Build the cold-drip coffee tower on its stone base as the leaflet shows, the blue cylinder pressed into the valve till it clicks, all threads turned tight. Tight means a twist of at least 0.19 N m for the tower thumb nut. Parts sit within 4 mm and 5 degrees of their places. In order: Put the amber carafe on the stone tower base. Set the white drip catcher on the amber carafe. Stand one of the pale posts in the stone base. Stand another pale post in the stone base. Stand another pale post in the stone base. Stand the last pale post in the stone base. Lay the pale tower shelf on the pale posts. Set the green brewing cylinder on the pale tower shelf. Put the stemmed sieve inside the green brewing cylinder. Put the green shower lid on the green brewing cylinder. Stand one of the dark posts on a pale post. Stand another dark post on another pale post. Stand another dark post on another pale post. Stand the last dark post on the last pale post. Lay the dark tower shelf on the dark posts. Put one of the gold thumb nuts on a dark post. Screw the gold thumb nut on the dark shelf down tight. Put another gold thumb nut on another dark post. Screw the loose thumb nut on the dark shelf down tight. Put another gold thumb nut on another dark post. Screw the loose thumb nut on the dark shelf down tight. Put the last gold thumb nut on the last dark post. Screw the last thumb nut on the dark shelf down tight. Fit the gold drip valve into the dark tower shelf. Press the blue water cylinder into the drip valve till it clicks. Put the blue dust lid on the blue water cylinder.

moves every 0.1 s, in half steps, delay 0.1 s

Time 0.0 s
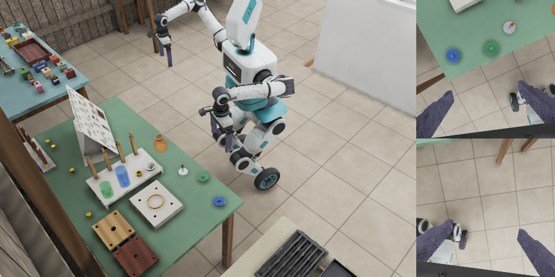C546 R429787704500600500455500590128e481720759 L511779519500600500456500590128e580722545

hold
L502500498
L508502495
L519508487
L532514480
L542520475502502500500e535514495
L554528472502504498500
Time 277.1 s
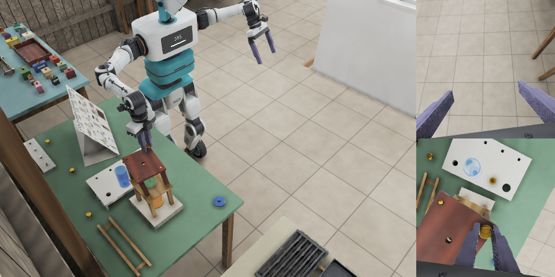C546 R430765497500600500553500585023e385711557 L577747643539586468437500422128e561716733

R498506498500484500500
R500506498500482502513
hold
R498506500500496500500
R498504500
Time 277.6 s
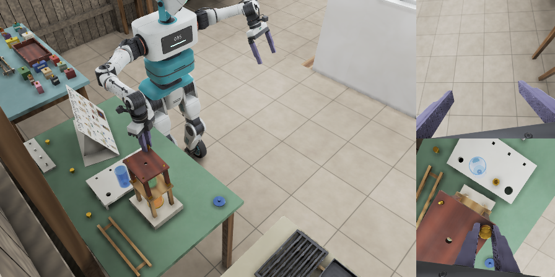C546 R430765497500600500542500591029e386711557 L577747643539586468437500422128e561716733

R500498500500500500500
hold
hold
hold
hold
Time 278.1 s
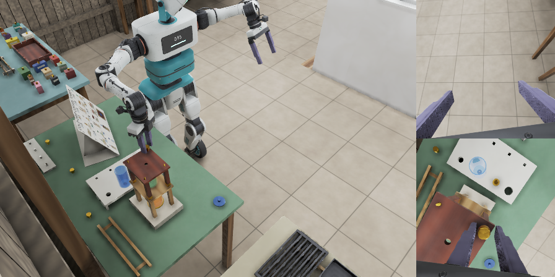C546 R430766497500600500541500591036e385711557 L577747642539586468437500422128e561716733

R500472500
R496448500500498500500e510472505
R476448504500488500500
R449468510500476500503
R421508514500468500500
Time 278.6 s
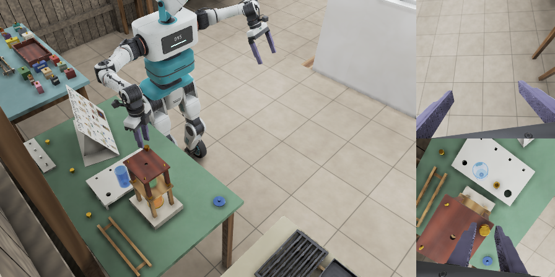C546 R426756498500600500535500594036e385707557 L577747643539587468437500422128e561716733

R400546516500464500500
R392564518502460500500
R394564520502460500500
R394562520502460500500
R394562520500460500503
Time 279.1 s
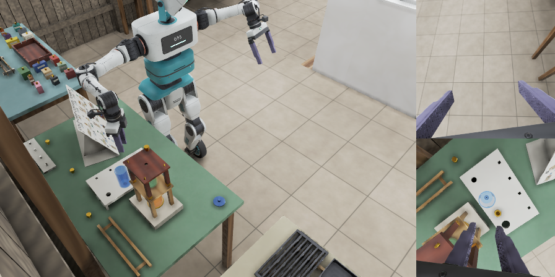C546 R399769502500600500500500600039e361715564 L577747642539586468437500422128e561716733

R394564520500460500500
R394562518502462500500
R394562518502462500500
R394562518500460500503
R394562520500460500500
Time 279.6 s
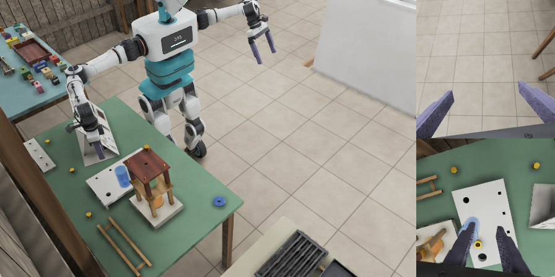C546 R370787507500600500463500593045e343723576 L577747642539586468437500422128e561716733

R394562520500460500500
R394562518500460500500e473514536
R394562518500460500500e480514531
R396560518500462500500e484512523
R404556517498464500503
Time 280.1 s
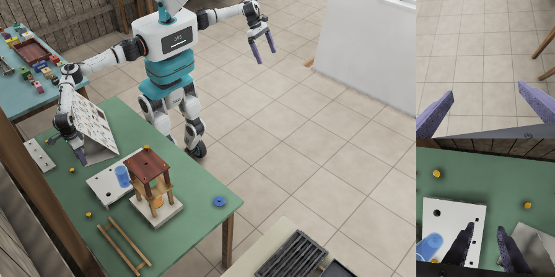C546 R341804512501600500431500573045e333727586 L577747642539586468437500422128e561716733

R425544514498470502500
R449530508500480502500
R476514502
R492504501
hold
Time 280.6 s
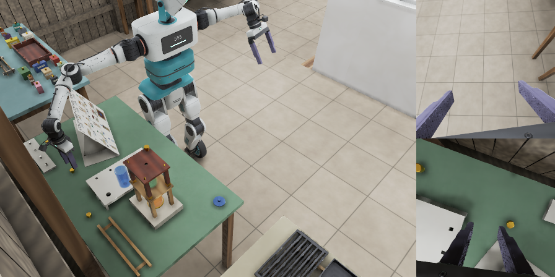C546 R326813515500600500419500558048e332728588 L577747642539586468437500422128e561716733

hold
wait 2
R500500500500498500500
B500500499
B500500492
B500500479
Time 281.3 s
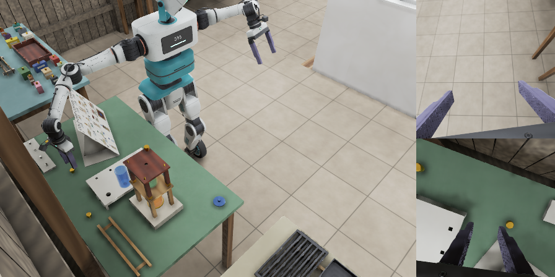C546 R326813515500600500419500558048e332728588 L577747642539586468437500422128e561716733

B500500464
R498500502 L498500498 B500500450
R498500502500502500500 B500500440
R498500502 L498500498 B500500433
B500500429
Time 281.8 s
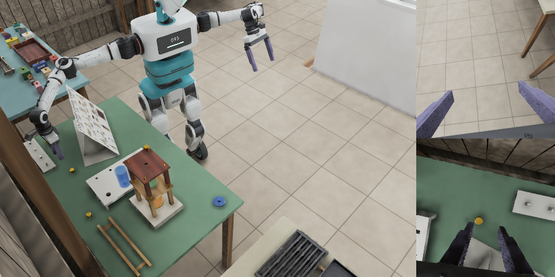C546 R302813533500600500429500570048e319728605 L569747621534586463426500433128e567716713

B500500429
B500500433
R500500500 B500500440
B500500450
B500500462
